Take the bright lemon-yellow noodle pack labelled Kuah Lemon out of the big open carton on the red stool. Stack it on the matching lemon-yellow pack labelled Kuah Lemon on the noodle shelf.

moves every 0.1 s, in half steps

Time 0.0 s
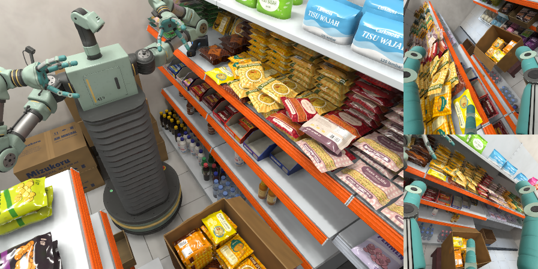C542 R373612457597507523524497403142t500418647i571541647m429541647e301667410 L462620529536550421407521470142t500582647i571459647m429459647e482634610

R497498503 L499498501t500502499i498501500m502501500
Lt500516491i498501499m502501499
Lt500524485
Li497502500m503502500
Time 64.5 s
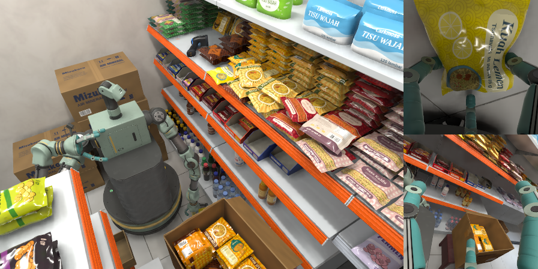C542 R373697457597507523524497403142t500418647i571541647m429541647e301752410 L455939509497600499552501415096t500565646i546473647m456474647e461812528

Lt500509498i506497500m494497500
Lt500509498i506497500m494496500
Lt500508497i506497499m494496499
Lt500507498i505497499m494497499
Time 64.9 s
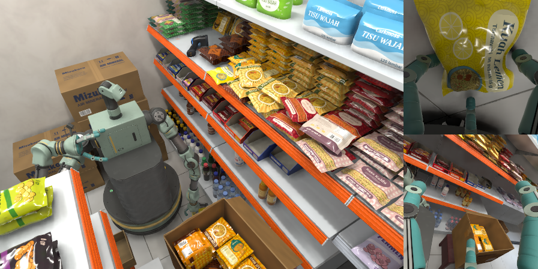C542 R373697457597507523524497403142t500418647i571541647m429541647e301752410 L455939509497600499552501415115t500577644i552470647m449470647e461813528

Li504498500m495498500
hold
Lt500502500i502499500m498499500
Lt500502500i502499500m498498500
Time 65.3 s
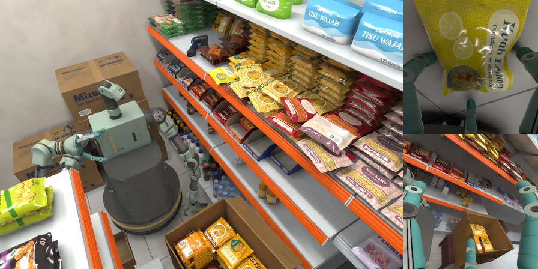C542 R373697457597507523524497403142t500418647i571541647m429541647e301752410 L455939509497600499552501415125t500582642i557467646m444468646e461813528

Lt500502500i502499500m498498500
Lt500503499i502499500
Lt500503499i502499500m498499500
Lt500503499i502499500m498499500
Li502499500
L499486501t500502499i502499500m498499500
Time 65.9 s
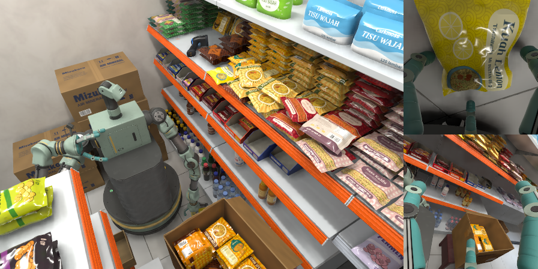C542 R373697457597507523524497403142t500418647i571541647m429541647e301752410 L455939509497600499552501415132t500586641i559466647m441466646e461813528

L499470501500504500500i502499500m498499500
L503454503500508500500t500502499i502499500
L504448504500514500500t500501500i502499500m498499500
L508456509500518500500t500501500i502499500m498499500
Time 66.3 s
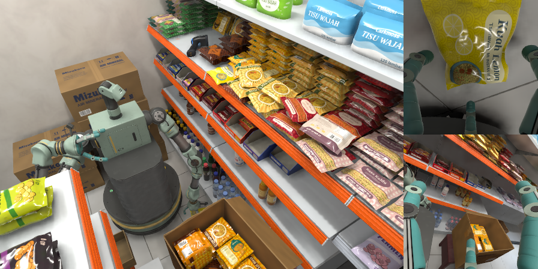C542 R373697457597507523524497403142t500418647i571541647m429541647e301752410 L455934510497600500549501413137t500588640i561465647m439465647e467809529

L511470511500522500500t500501500
L514484514501524499500t500502499
L515492516501526499500
L517496517501526499500m499500500
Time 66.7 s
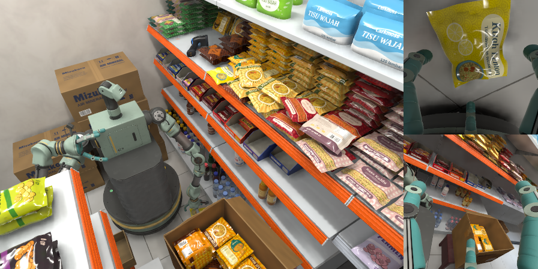C542 R373697457597507523524497403142t500418647i571541647m429541647e301752410 L457931511497600500538501408140t500590640i563464647m438464647e472805530

L517496517501526499500t500501500
L517496517501526499500t500501500
L517496517500526497500
L517498517500526497500t500502499e506498509
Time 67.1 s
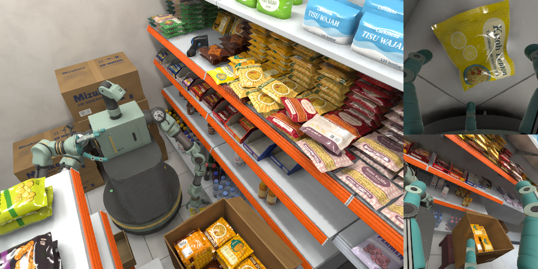C542 R373697457597507523524497403142t500418647i571541647m429541647e301752410 L460931514498600501525502403141t500591640i563464647m437464647e473804530

L517498517501526499500e504500516
L515504516501524499500
L514514514501522499500
L511526511500518500500t500501500e473522501
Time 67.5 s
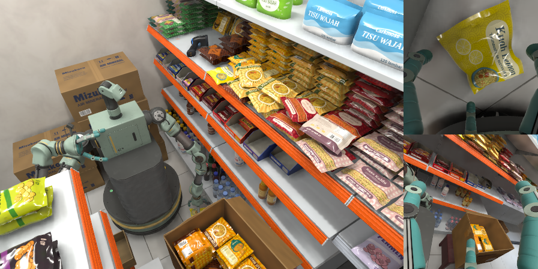C542 R373697457597507523524497403142t500418647i571541647m429541647e301752410 L462931517499600502511502401142t500592639i563464647m437464647e473805532

L506534506500512500500e459532498
L503538503e452536500
L503536500t500501499e448536496
L500532500t500502499e449532497
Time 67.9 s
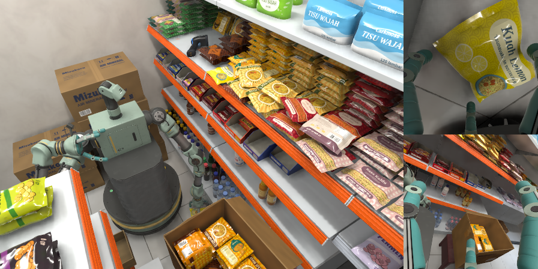C542 R373697457597507523524497403142t500418647i571541647m429541647e301752410 L463937518499600502506503400142t500594639i563464647m437464647e467810531

L501526499e453528498
Lt500501500e465520501
L500508500
L500502500t500501500
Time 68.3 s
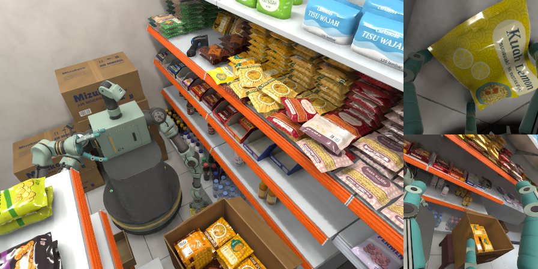C542 R373697457597507523524497403142t500418647i571541647m429541647e301752410 L463941518499600502506502400142t500595638i563464647m437464647e461813531

Lt500501499
Lt500502499
hold
Lm500499500
hold
Lt500501500i500501501
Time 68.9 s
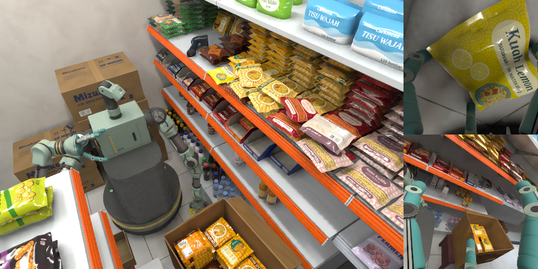C542 R373697457597507523524497403142t500418647i571541647m429541647e301752410 L463941517499600503506503400142t500598637i563463646m437464647e460814531

hold
Lt500501499i500502501
Lt500502499
hold
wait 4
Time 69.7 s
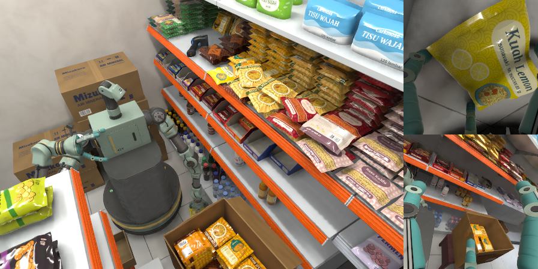C542 R373697457597507523524497403142t500418647i571541647m429541647e301752410 L463941517500600503507503400142t500600636i563463647m437463646e459814531

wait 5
L499496501t500489506i499501499m502502500
L499494501t500470511i492505500m510506500
Lt500470510i490506500m511506500
Lt500478505i489506500m511506500
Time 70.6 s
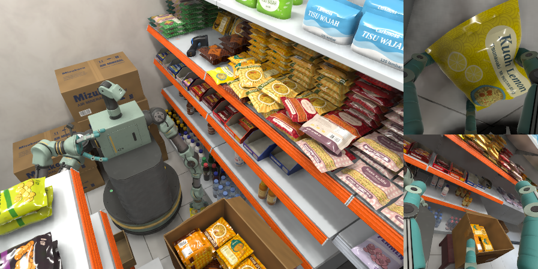C542 R373697457597507523524497403142t500418647i571541647m429541647e301752410 L463941517499600502506502400120t500576646i556468647m445468646e460813531

Lt500488501i490506500m510506500
Lt500490501i491505500m505503500
Lt500491500i496503500m505503500
Lt500489500i496503500m504503500
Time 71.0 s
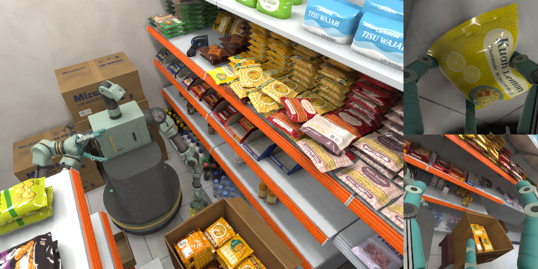C542 R373697457597507523524497403142t500418647i571541647m429541647e301752410 L463941517499600502506502400104t500566646i549471646m451471646e461813531

Lt500488500
Lt500493501i498501500m501502500
Li493504500m507505500
Lt500493501i487507500m512508500
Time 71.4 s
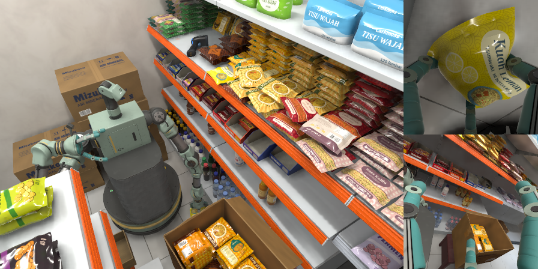C542 R373697457597507523524497403142t500418647i571541647m429541647e301752410 L463941517499600502506502400096t500560646i547472646m454473646e461813531

Lt500490500i485509499m515509499
Lt500488500i486509499m513508499
Lt500488500i488508499m511507499
Li493505499m506504499
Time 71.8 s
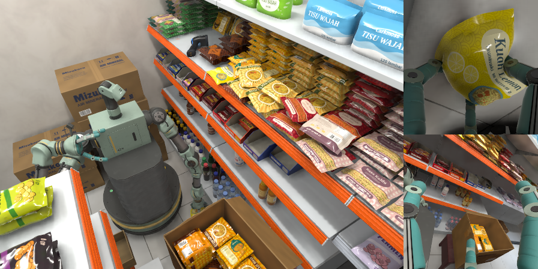C542 R373697457597507523524497403142t500418647i571541647m429541647e301752410 L463941517499600502506502400075t500556647i535479646m466479646e461813531

Li496503500
Li498502500m502502500
Lt500494500i499501500m500501500
Li500501500
Lt500495500i501500500m500501500
Lt500496500
Lm499500500
L499496504i501500500
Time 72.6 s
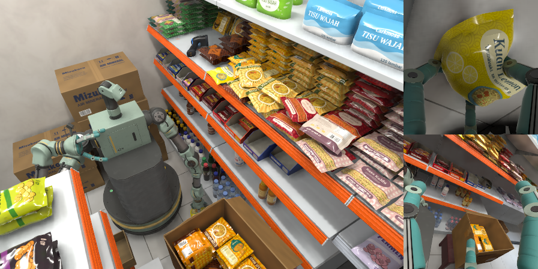C542 R373697457597507523524497403142t500418647i571541647m429541647e301752410 L463941517499600502506502400076t500554647i536479646m464479646e461813531

L499490504
L499482501
L499470496e542478509
L500462494
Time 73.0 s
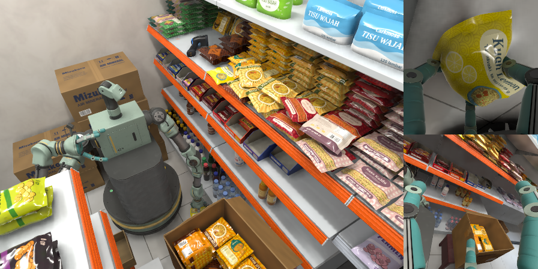C542 R373697457597507523524497403142t500418647i571541647m429541647e301752410 L463938517499600502506502400077t500553647i537477646m463478646e464812531

L501454493
L501446490
L500438489
L499434490
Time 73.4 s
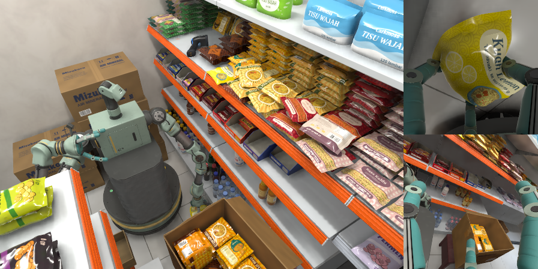C542 R373697457597507523524497403142t500418647i571541647m429541647e301752410 L463931516500600502506502400077t500553647i537477646m463478646e473806534

L500436489
L499442490
L499458493
hold
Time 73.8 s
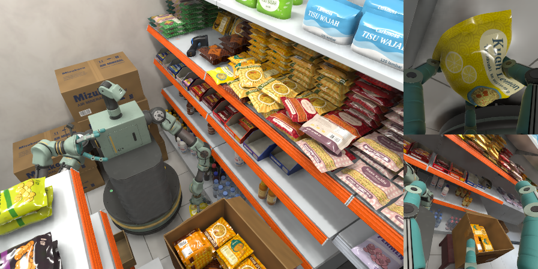C542 R373697457597507523524497403142t500418647i571541647m429541647e301752410 L463922514500600502506502400077t500553647i537477646m463478646e480800537

hold
hold
hold
L504490487503500494500
L507484473507502487500
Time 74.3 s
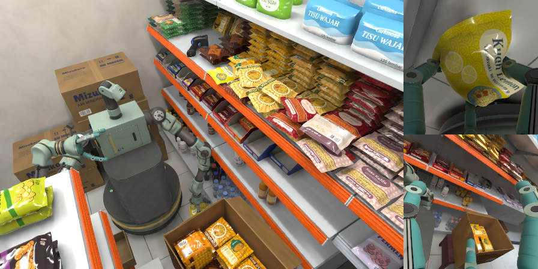C542 R373697457597507523524497403142t500418647i571541647m429541647e301752410 L464922514500600502506502400077t500553647i537477646m463478646e481799537

L511474455511502477500
L516468445517502472500e485492422
L521462434520500466500e478490407
L521460428520500463500e468490397
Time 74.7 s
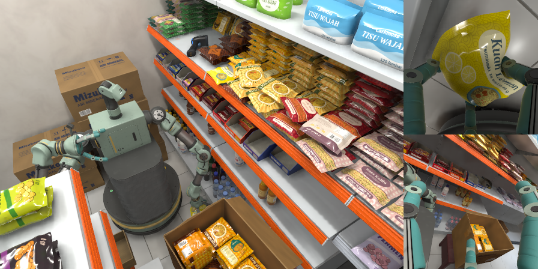C542 R373697457597507523524497403142t500418647i571541647m429541647e301752410 L466918507513599510506509401077t500553647i537477646m463478646e479798527

L520460429520500463500
L520462435520502466500
L516466445517502472500
L513472456513502476500
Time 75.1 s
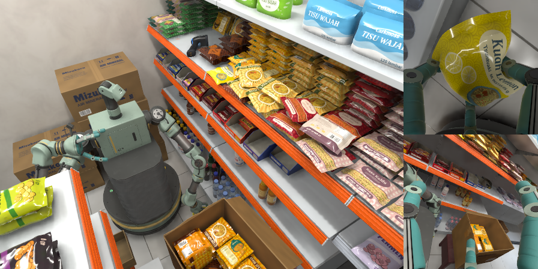C542 R373697457597507523524497403142t500418647i571541647m429541647e301752410 L470912497530593520508518402077t500553647i537477646m463478646e474796513

L507482470
L504490484504500490500
L503494494
hold
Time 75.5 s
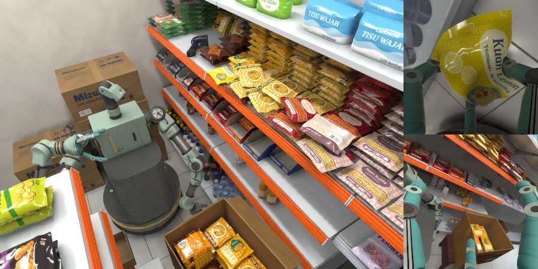C542 R373697457597507523524497403142t500418647i571541647m429541647e301752410 L471910493537590523509521403077t500553647i537477646m463478646e470796508

hold
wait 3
R500494503 L500494500
R500488503e503494500 L500488500e500492500
R500480503e501486501 L500480500e500484500
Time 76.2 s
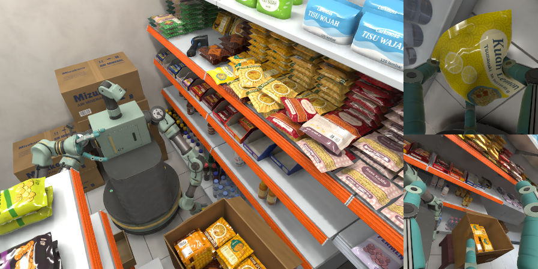C542 R373697457597507523524497403142t500418647i571541647m429541647e301751410 L471910493537590523509522403077t500553647i537477646m463478646e470796508

R500472503e501480501 L500472500e499476501
R500464503e500472500 L500464500e499468501
R500456503e500462500 L499456501e499458501
R500448503e500454500 L499446501e500450500
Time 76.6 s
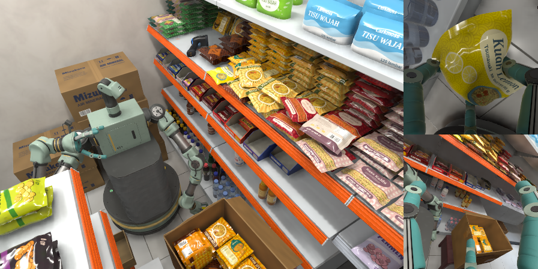C542 R373692457597507523524497403142t500418647i571541647m429541647e301746409 L471905493537590523509522403077t500553647i537477646m463478646e471791508

R500438503e500444500 L500438500e504442499
R500434503e501438499 L501432501e507438499
R500434503e501438499 L501434501e507438499
R500438503e501444499 L499438501e503442500
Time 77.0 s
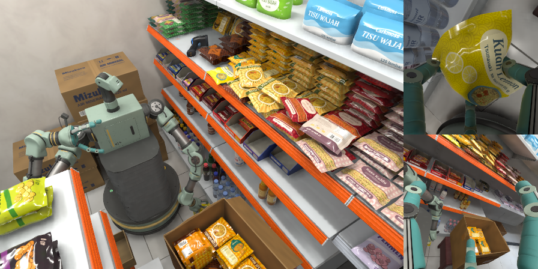C542 R373682457597507523524497403142t500418647i571541647m429541647e301737409 L471895493537590523509521403077t500553647i537477646m463478646e472782508

R499442501e500448500 L500442500e500444500
R499442501e500450500 L500442500e499446499
R499444501e501452501 L500444500e497446500
R500442503e501450501 L500442500e497444500
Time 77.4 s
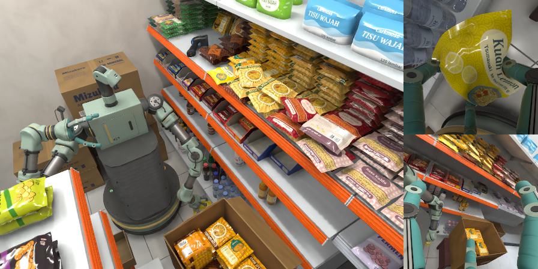C542 R373673457597507523524497403142t500418647i571541647m429541647e301728409 L471887493537590523509521403077t500553647i537477646m463478646e472773508

R500440503e501448501 L500440500e497442500
R500438503e500444500 L500438500e499440499
R500440503e500446500 L500440500e499442499
R500442503e500448500 L500442500e500444500
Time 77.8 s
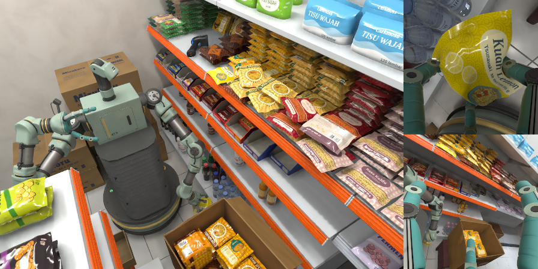C542 R373664457597507523524497403142t500418647i571541647m429541647e301719409 L471877493537590523509521403077t500553647i537477646m463478646e472764508

R500444503e500450500 L499442501e500446500
R500444503e500450500 L499442501e500446500
R500442503e500450500 L499442501e500446500
R500446503e501452501 L500446500e497448500
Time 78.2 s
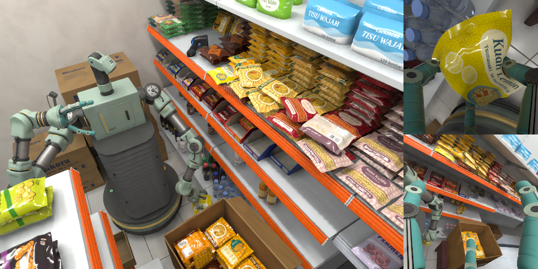C542 R373656457597507523524497403142t500418647i571541647m429541647e301710409 L471869493537590523509521403077t500553647i537477646m463478646e472756508

R500446503e501452501 L501446501e497448500
R500446503e501452501 L501446501e497448500
R500444503e500450500 L500444500e497446500
R500442503e500450500 L499442501e497446500
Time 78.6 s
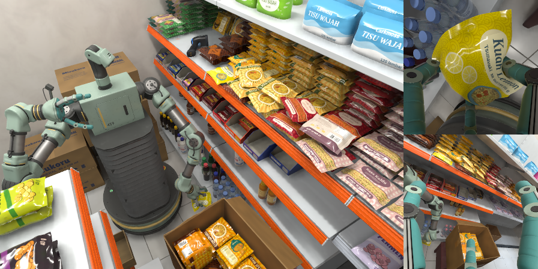C542 R373648457597507523524497403142t500418647i571541647m429541647e301702409 L471861493537590523509521403077t500553647i537477646m463478646e472747508

R500442503e500450500 L499442501e497444500
R500440503e500446500 L499440501e500442500
R499444504e500450500 L500444500e497446500
R499442504e500448500 L500442500e500444500
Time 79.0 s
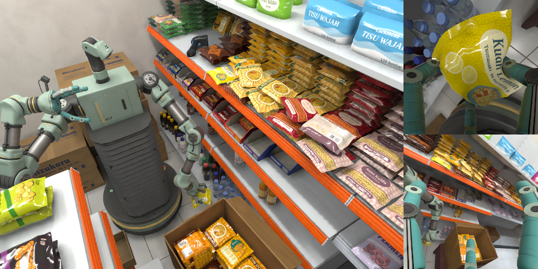C542 R373639457597507523524497403142t500418647i571541647m429541647e301693409 L471852493537590523509521403077t500553647i537477646m463478646e472739508

R500442503e500450500 L501442501e500444500
R500442503e501450501 L499442501e499444499
R500442503e501448501 L500440503e500444500
R500444503e501450501 L500442500e497446500
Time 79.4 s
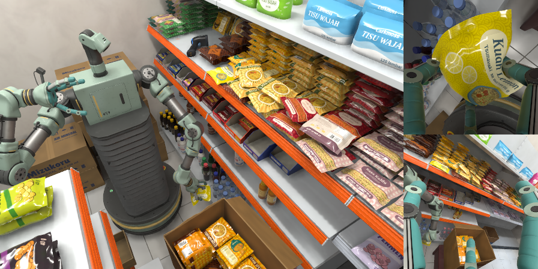C542 R373630457597507523524497403142t500418647i571541647m429541647e301685409 L471843493537590523509521403077t500553647i537477646m463478646e472730508

R500442503e501450501 L500442500e499444499
R500442503e500448500 L500442500e499444499
R500442503e500448500 L499442501e499444499
R500442503e500450500 L499442501e500444500
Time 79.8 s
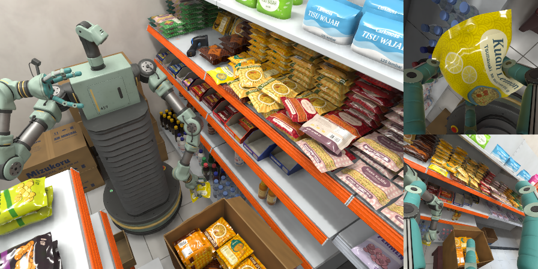C542 R373622457597507523524497403142t500418647i571541647m429541647e301676409 L471835493537590523509521403077t500553647i537477646m463478646e472721508

R499444504e501450501 L500444503e499446501
R499444504e501450501 L501444501e497446500
R499444504e501450501 L501444501e497446500
R500442503e501448501 L500442500e499444499
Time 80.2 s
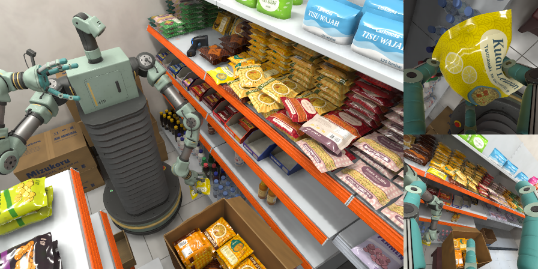C542 R373613457597507523524497403142t500418647i571541647m429541647e301667409 L471826493537590523509521403077t500553647i537477646m463478646e472713508

R500442503e500450500 L499442501e499444499
R500442503e500450500 L499442501e499444499
R500444503e500450500 L499442501e497446500
R500448503e500454503 L499446501e494448500
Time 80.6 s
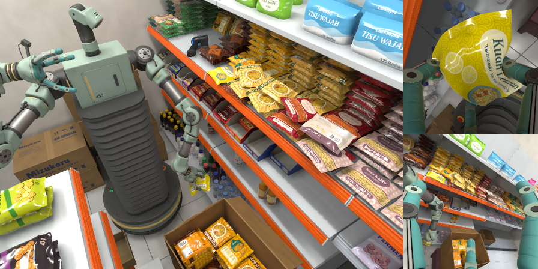C542 R373605457597507523524497403142t500418647i571541647m429541647e301659409 L471818493537590523509521403077t500553647i537477646m463478646e472704508

R500454503e499462504 L499454501e490454501
R500462503e500470503 L500462503e489462500
R499470504e500478503 L499472501e492472500
R499480504 L499480501e496482499
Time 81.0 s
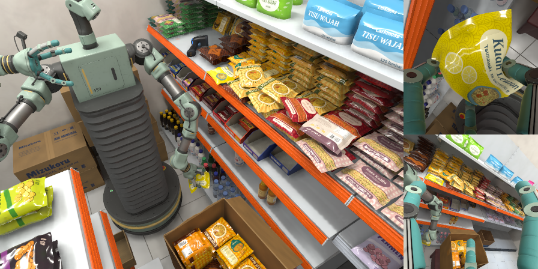C542 R373598457597507523524497403142t500418647i571541647m429541647e301653410 L471811493537590523509521403077t500553647i537477646m463478646e470698508

hold
hold
L501494501
hold
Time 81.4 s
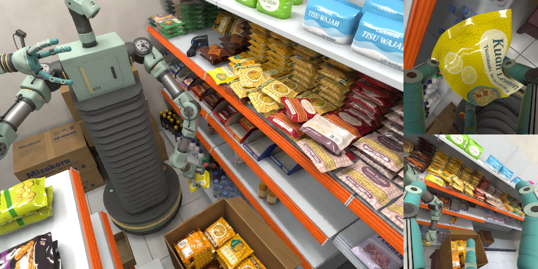C542 R373597457597507523524497403142t500418647i571541647m429541647e301652410 L471811493537590523509522403077t500553647i537477646m463478646e470697508

hold
hold
L496474496496494496500
L490448490493488490500
L486416483490480484500
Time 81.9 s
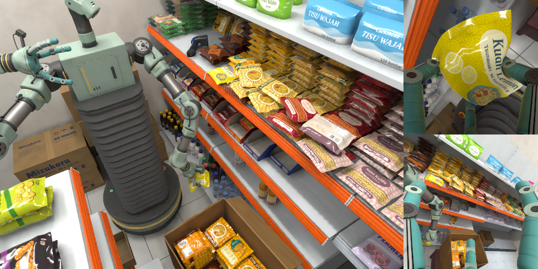C542 R373597457597507523524497403142t500418647i571541647m429541647e301652410 L471808492538589523512520403077t500553647i537477646m463478646e472695507

L482392479487472479500
L479372476486466474500t500498500
L477360474485462473500
L476352476485460473500
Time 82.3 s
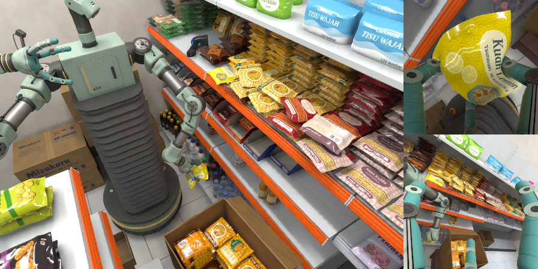C542 R373597457597507523524497403142t500418647i571541647m429541647e301652410 L468790488545586523529510405077t500553647i537477646m463478646e477685502

L475350477483460474500
L473348482483458474500
L473348484483458474500
L475348489483456477500
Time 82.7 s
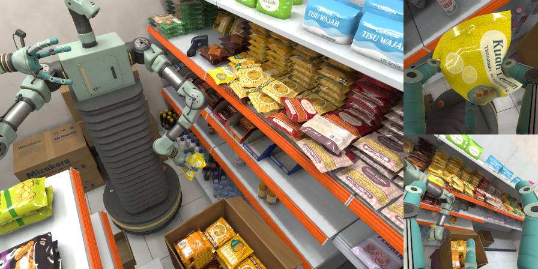C542 R373597457597507523524497403142t500418647i571541647m429541647e301652410 L464767485551582526550496413077t500553647i537477646m463478646e480672495

L475348491483456480500
L475348494485454482500
L476348498483454483500
L476350501482454484500
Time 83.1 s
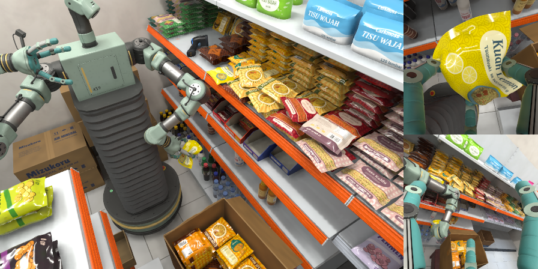C542 R373597457597507523524497403142t500418647i571541647m429541647e301652410 L460743483553579531568483429077t500553647i537477646m463478646e483659491

L476350504480452486500e513406487
L475352508482452487500e510404490
L475352511482452490500e511404497
L476354515483452491500e516408507
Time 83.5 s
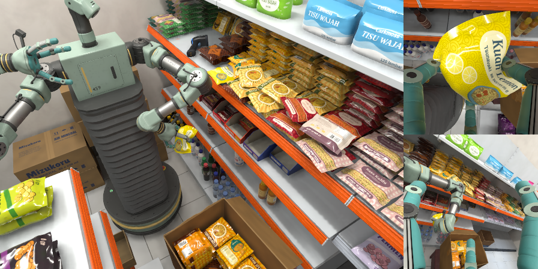C542 R373597457597507523524497403142t500418647i571541647m429541647e301652410 L456720484550579535582471451077t500553647i537477646m463478646e485644490

R501498504 L477354517482452493500e513404513
L477356520480452494500e515410521
L477356523479454496500
L482362527480454500500
